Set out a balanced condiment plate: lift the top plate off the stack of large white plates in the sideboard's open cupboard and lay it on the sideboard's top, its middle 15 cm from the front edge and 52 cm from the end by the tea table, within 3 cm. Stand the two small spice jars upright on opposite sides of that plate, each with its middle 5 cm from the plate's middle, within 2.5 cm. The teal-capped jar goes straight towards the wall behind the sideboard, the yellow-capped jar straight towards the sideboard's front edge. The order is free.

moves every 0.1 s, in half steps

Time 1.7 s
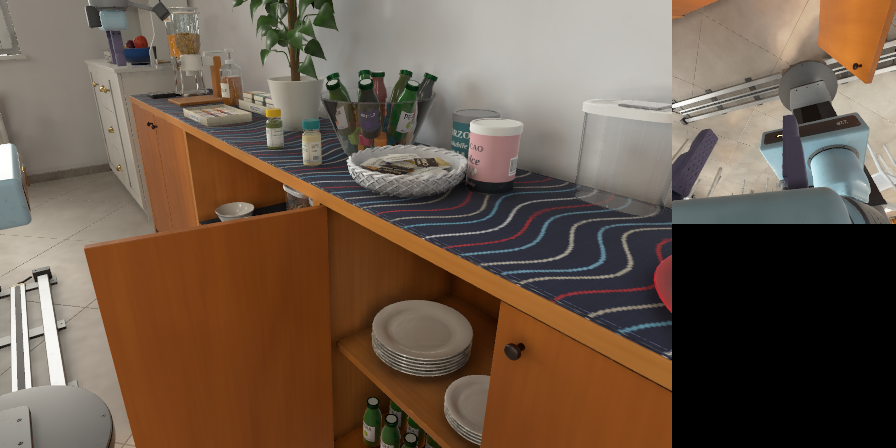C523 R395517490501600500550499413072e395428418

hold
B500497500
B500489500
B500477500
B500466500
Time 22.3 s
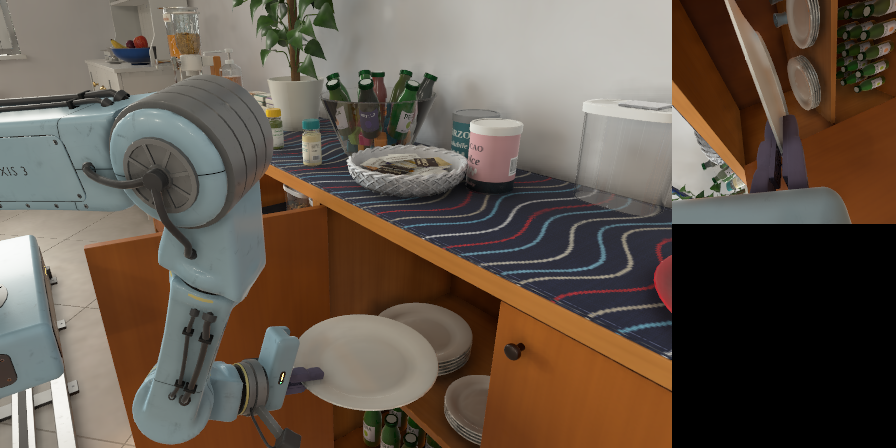C523 R493616380579534551471594482003e473521337

R491402453
R499396467
R505392476
R510392484e451382508
R511390486e442382513
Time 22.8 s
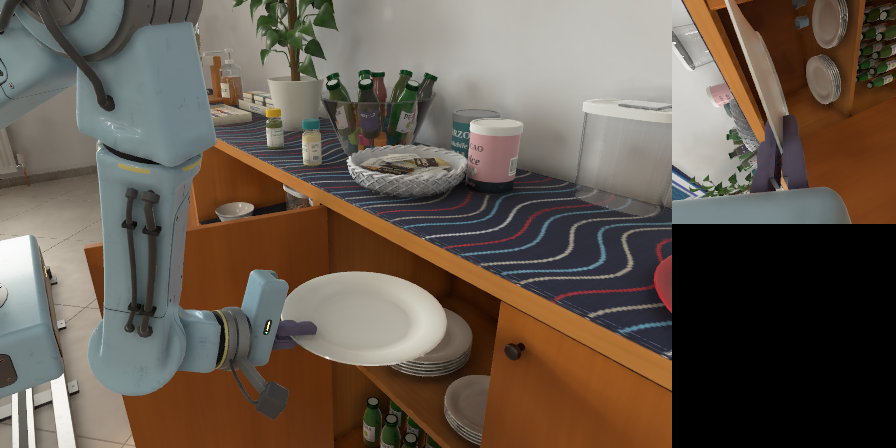C523 R492588371579535551471594481003e462490336

R511388488e433384519
R515390489e428392524
R529398496e430404531
R548406506e437422538
R569434522e468456538
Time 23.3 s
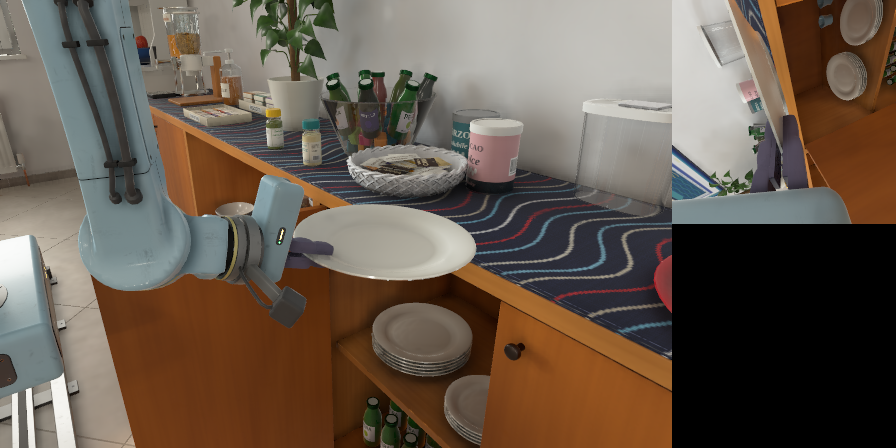C523 R499560369579535551470594481003e444462345

R587460534e497486536
R598484541500500498500e522510533
R597500543e535526528
R599508545e543536527
R597512544e543540527
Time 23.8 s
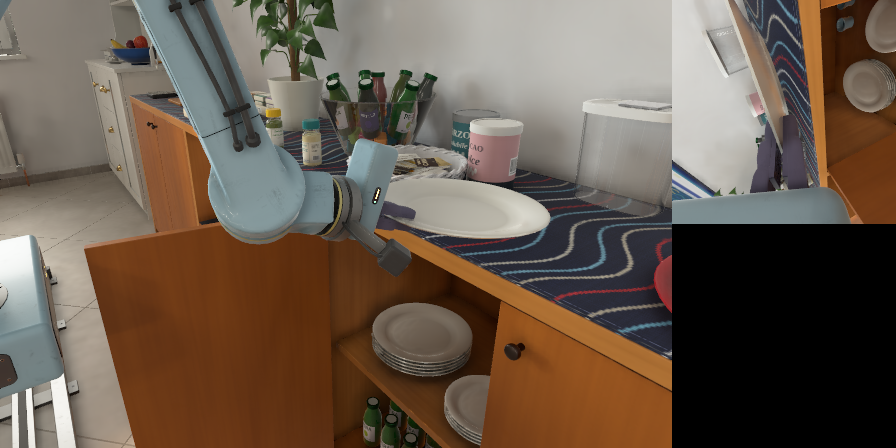C523 R525556380578536551470593481003e449465354

R597510546e543544527
R597510544e541546527
R597510544500500498500e541550527
R591514543e542554525
R576522536e541556521
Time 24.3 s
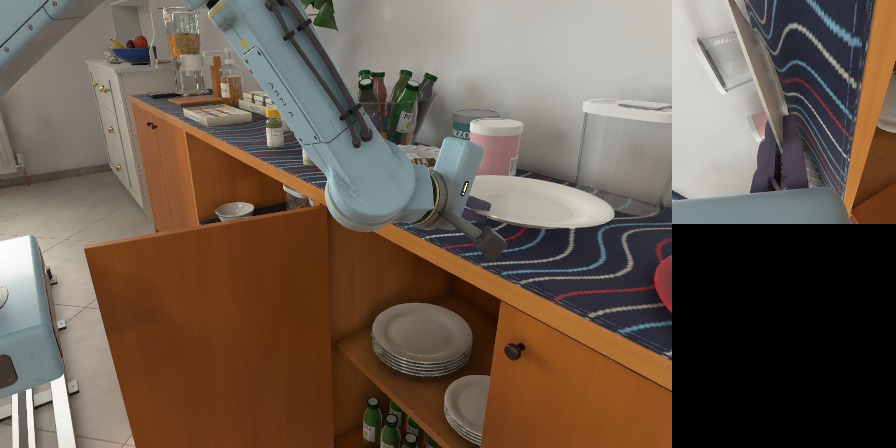C523 R551559392578536551469593481003e460477362

R557532528e538556516
R536540516e531550508
R516544510e524542505
R506536501e516530501
R502526500e510520500
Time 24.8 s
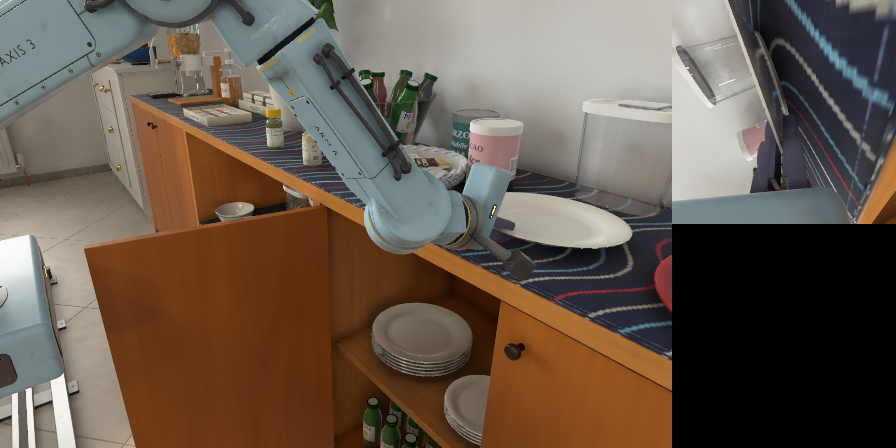C523 R560569397578536551470593481003e467489365

Re504510499
hold
hold
hold
R500502500500500500540
R498504500500500500540
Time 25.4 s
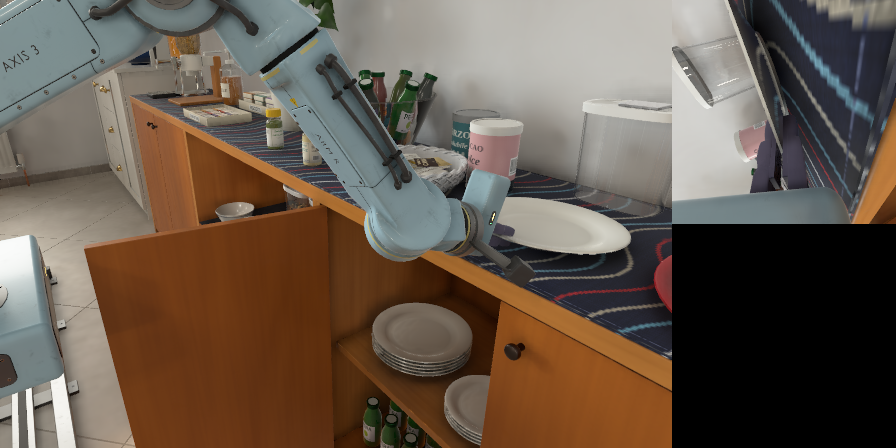C523 R560570397578536551470593481003e468490365

R493506494500500500540
R486504489500500500540
R477500483500500500540
R466494479500500500534
R457474473
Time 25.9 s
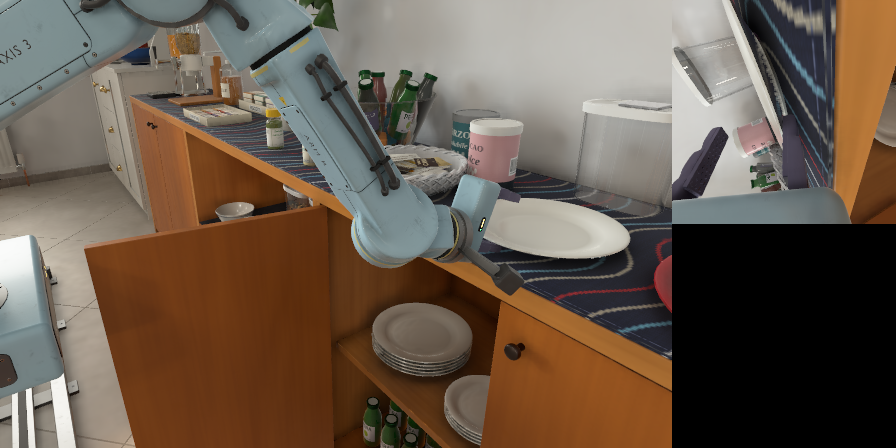C523 R555571393578536551470593481067e466487363

R448454475498498500500
R439444498491494496500
R435448529484488490500
R435458558478482487500
R440468571474480487500
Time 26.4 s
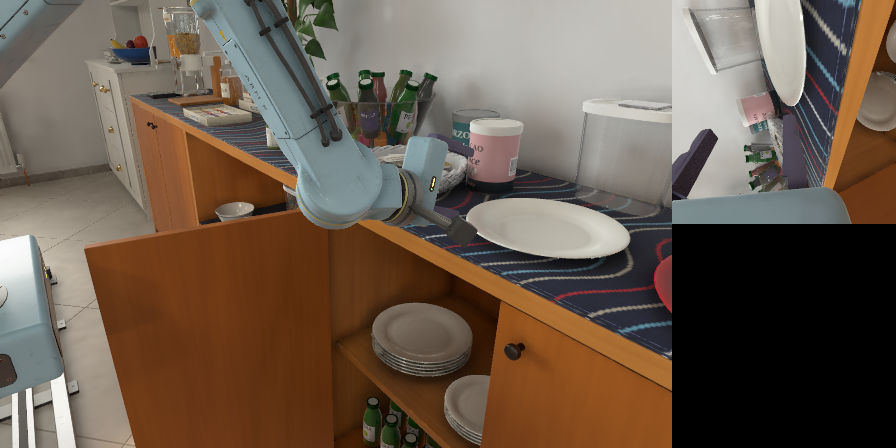C523 R539558396577536553478592468072e455471366

R442474582473478484500
R444474582473478484500
R444476582473480484500
R444476582473480484500
R446478583473478484500
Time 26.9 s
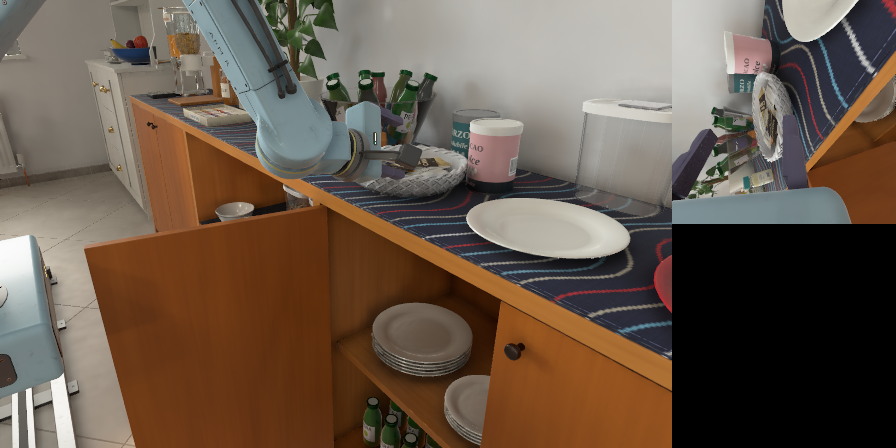C523 R523551419571539558500582443072e445461383

R448482583471478484500
R449484588473480484500
R452486586475480485500e457482548
R454488586473480484500e459486549
R456490587473480484500
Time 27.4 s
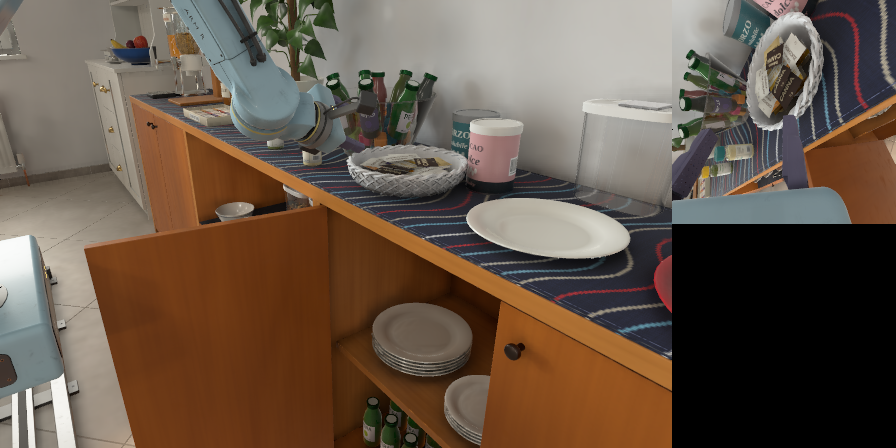C523 R509547442566545560525563426072e433456397

R457492589473480484500
R459496588473480484500
R459496588473480484500
R459498590473480484500
R461500588473480484500
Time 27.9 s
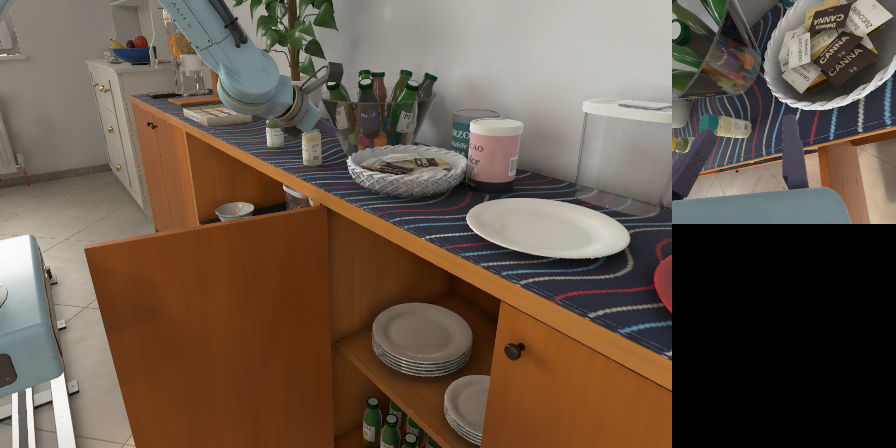C523 R498545466562551560548537420072e421456413

R461498590473480484500
R461498590475480485500
R461498590475480485500
R467500579477482485500
R470498567480484488500
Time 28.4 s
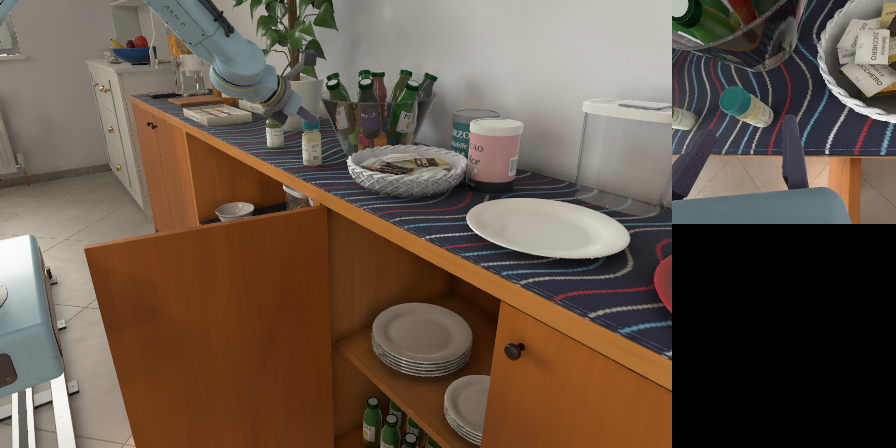C523 R488545490559557558566509425072e409460428

R480500547486490491500
R488498526493494494500
R496500511
hold
R500500500
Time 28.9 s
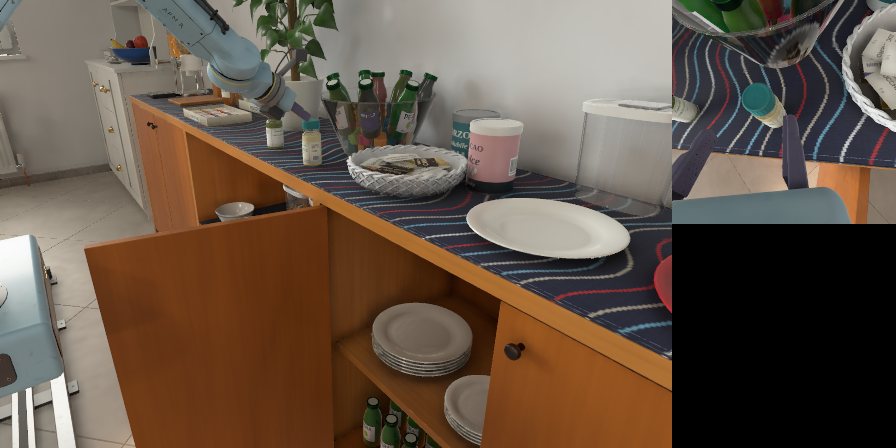C523 R485545497558558557570500429072e406462432

hold
R500502502498500500500
R507514507
R515528517
R525540526
R528548532
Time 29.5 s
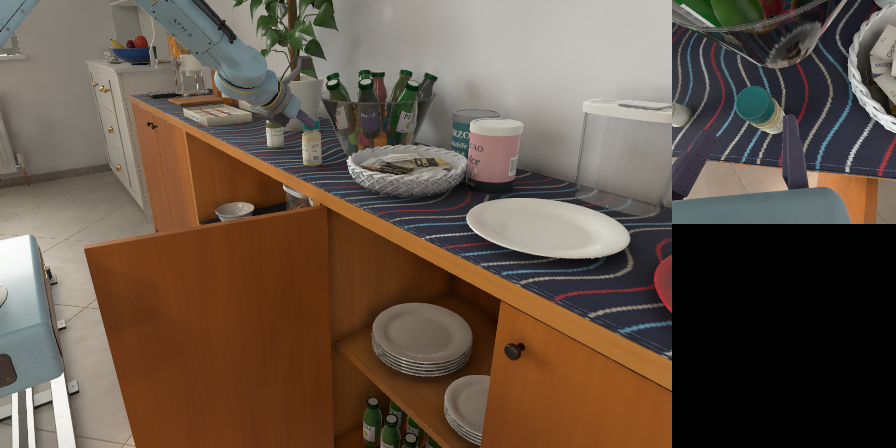C523 R488550501558558557570500429072e408468436

R524546532
R517540528e525538519
R512528521e520528512
R509520516e510520512
Re503510507
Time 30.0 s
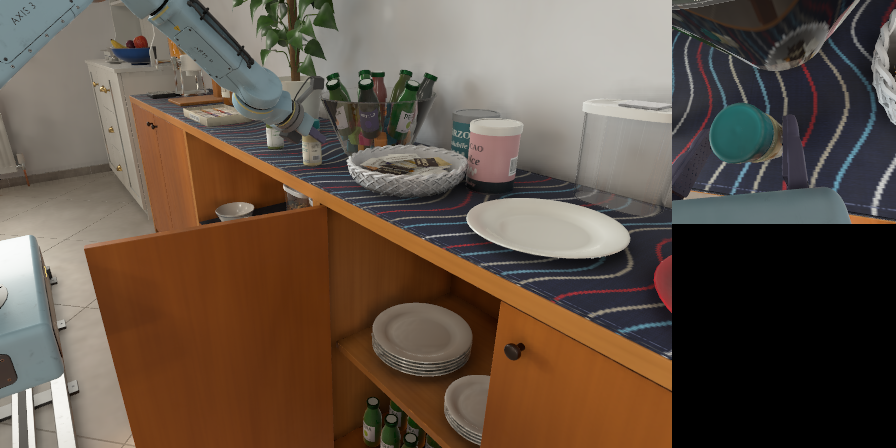C523 R493560508558558557570500429072e414477442

R500504502
hold
hold
R500500500500500502460
hold
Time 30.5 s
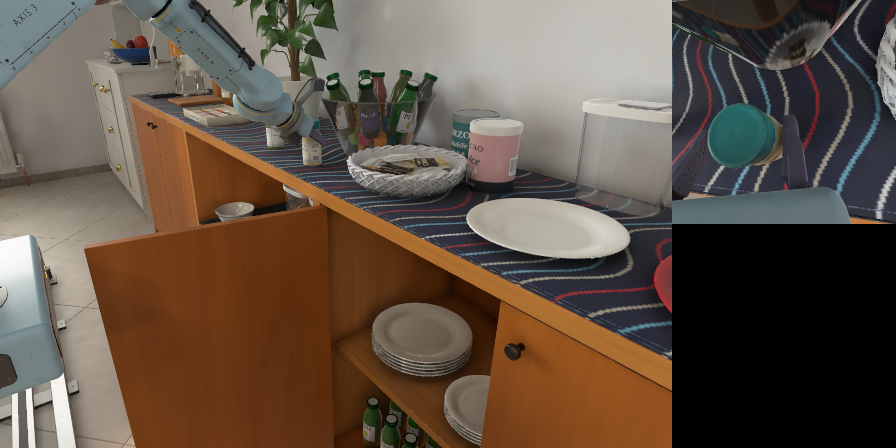C523 R493561508558559557570500429069e414478442

hold
hold
hold
hold
hold
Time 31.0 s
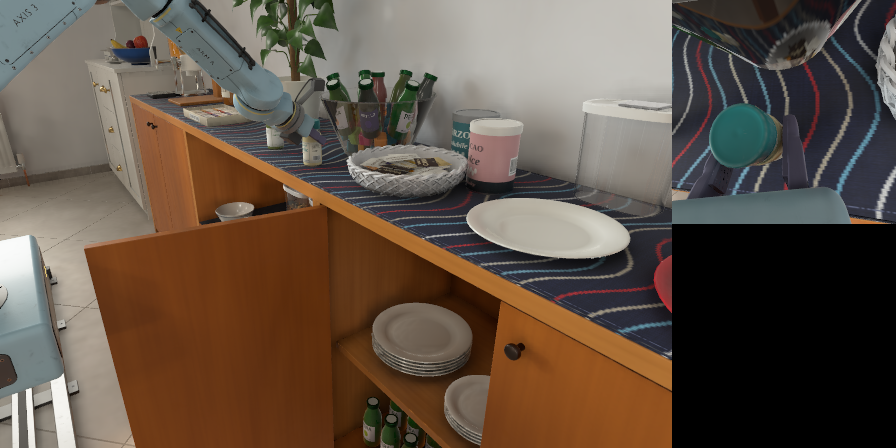C523 R493561508558559557570500429042e414477442

hold
R500496500
R498478498
R495454493
R495430487
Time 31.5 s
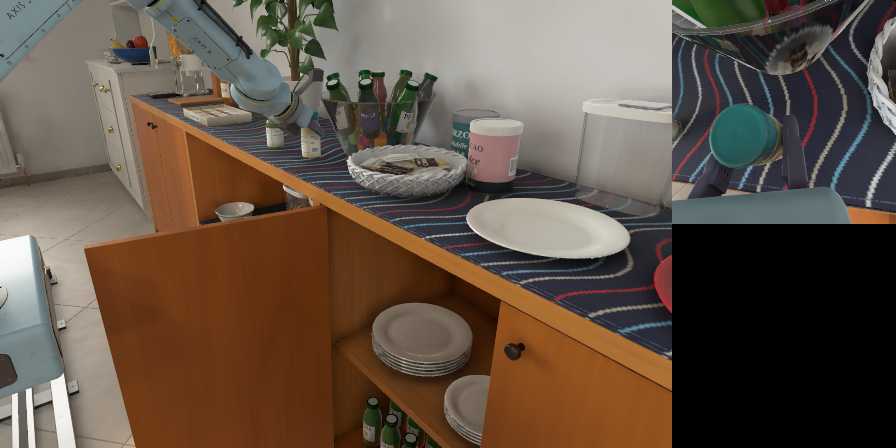C523 R492554507558559557570500429042e414474439

R499418477500502500500
R516424454500506500500
R536444432500510500500
R556472418500512500500
R563492413500512500500
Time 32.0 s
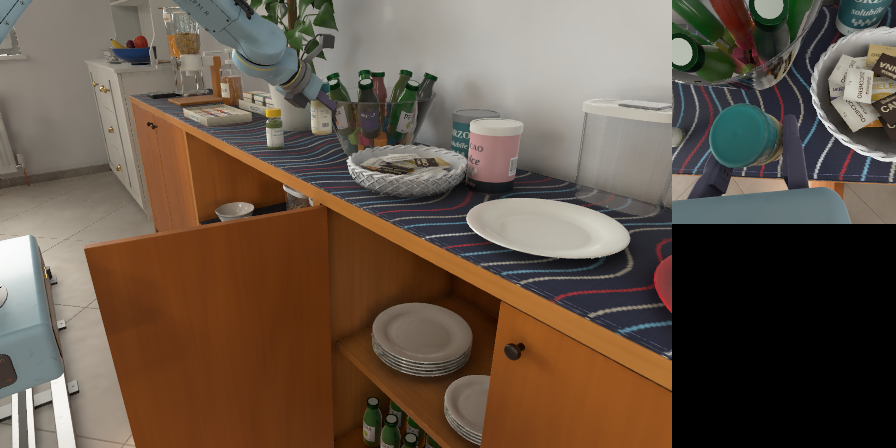C523 R501539491562559552565500424042e415462426

R566500409500512500500
R566498407502514500500
R566498409502514500500
R566500409500512500500
R570502410500514500500
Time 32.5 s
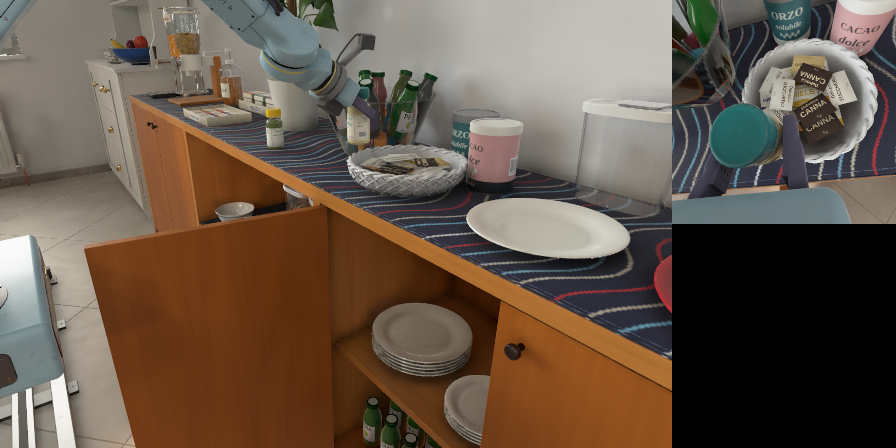C523 R519539466568559544555500416042e425460415

R571500413500514500500
R573500415500512500500e552506447
R574500417500512500500e554510446
R578502420500514500500e553516450
R579502424500514500500
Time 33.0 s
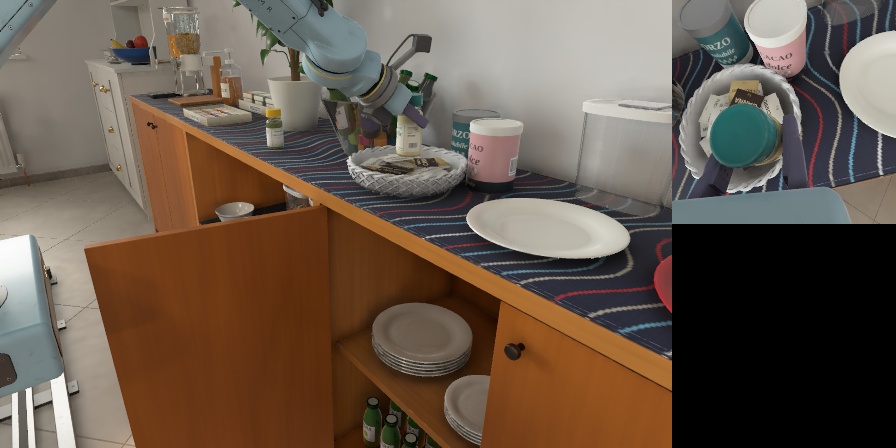C523 R540540443573559535543500410042e439463402

R583502425500514500500
R586502428500512500500
R589504433500512500500
R591504435500512500500
R592504439500512498500
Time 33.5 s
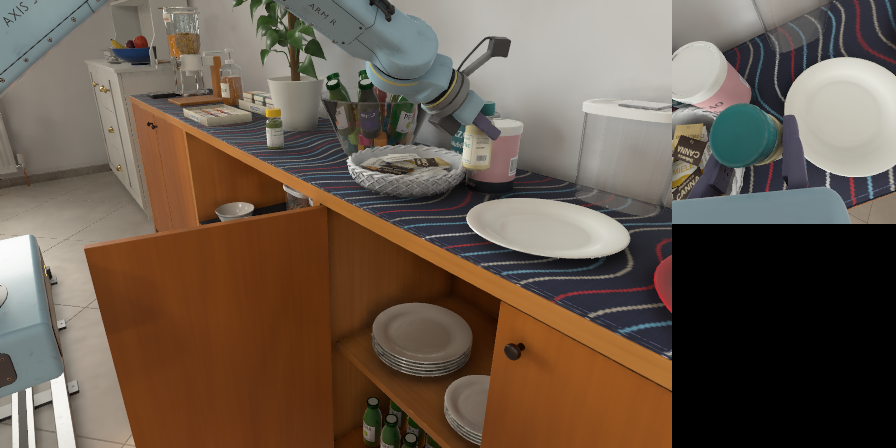C523 R564541424576559526532500405042e455473387

R594504438500514498500
R589508443500512500500
R584514448500510500500
R570532457502508498500
R553550472500506498500
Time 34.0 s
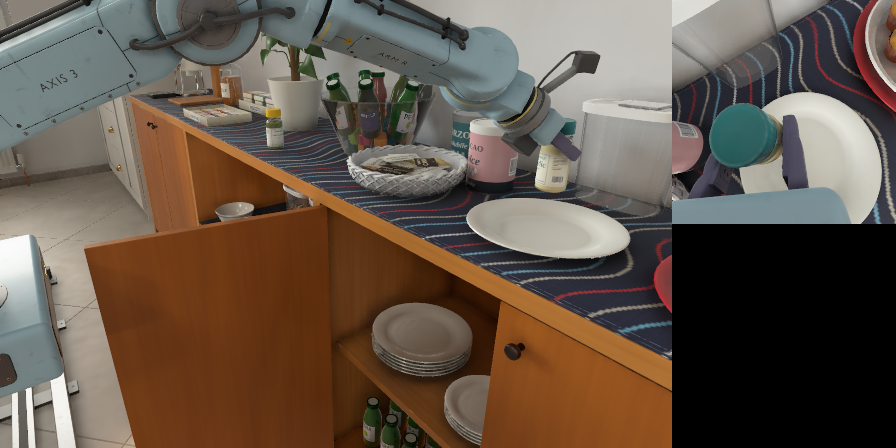C523 R586546410579559518522501402042e470496376

R533550488
R516542499500500500500
R506522501
hold
hold
hold
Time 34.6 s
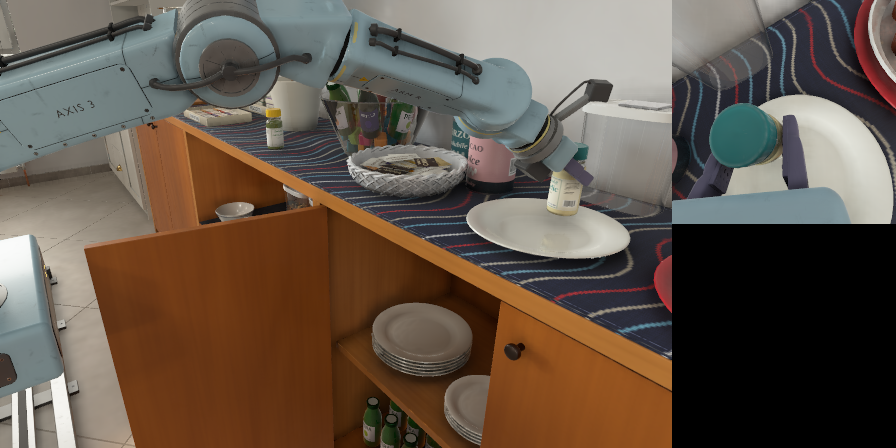C523 R590554409579559518522500402042e474506376

R500512500
R500524498
R500528498
R498520500
R498512500
